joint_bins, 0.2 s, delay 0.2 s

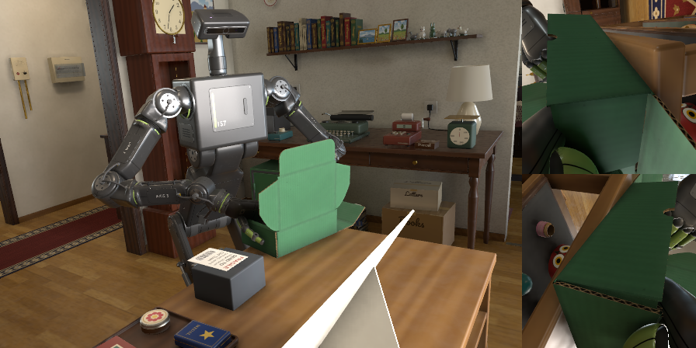R joints 13 45 -36 113 47 -32 -73, 479 -148 34, 82 0 -57, -4 100 -5, 18, tips 12 31 123, 20 66 126, 4 62 125, -13 58 121, -27 60 109. L joints 20 38 -54 117 7 -37 -32, 462 67 33, 83 6 -56, -8 100 -1, 0, tips 14 -39 124, 21 -51 126, 4 -51 123, -13 -51 122, -28 -48 109. Torso joints 420. Base. Camera 1386 -717 490, -82 52 -25, 55 83 -7

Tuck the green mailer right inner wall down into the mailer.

129 128 127 127 129 128 127 2 128 128 128 128 128 128 128 128 128 128 128 128 128 128 128 128 128 128 128 128 128 128 0 128 128 128 128 128 128 128 128 128 128 128 128 128 128 128 128 128 128 128
